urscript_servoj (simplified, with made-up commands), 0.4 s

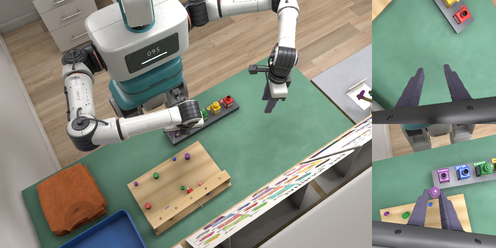R joints 102 18 -94 93 -62 98 -86, 360 -47 166, -32 -6 -94, 29 95 -16, 23. L joints 113 56 -101 100 -76 95 -75, 455 293 196, 0 0 -100, -88 48 0, 45. Torso joints 387. Base. Camera 836 -251 1178, -42 22 -88, 51 86 -3
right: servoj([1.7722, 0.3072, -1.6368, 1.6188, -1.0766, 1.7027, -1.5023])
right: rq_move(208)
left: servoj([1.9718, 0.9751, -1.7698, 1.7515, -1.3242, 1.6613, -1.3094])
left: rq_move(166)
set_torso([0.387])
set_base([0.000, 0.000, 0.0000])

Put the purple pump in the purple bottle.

right: servoj([1.6408, 0.3239, -1.5412, 1.5780, -0.9147, 1.7038, -1.6711])
right: rq_move(255)
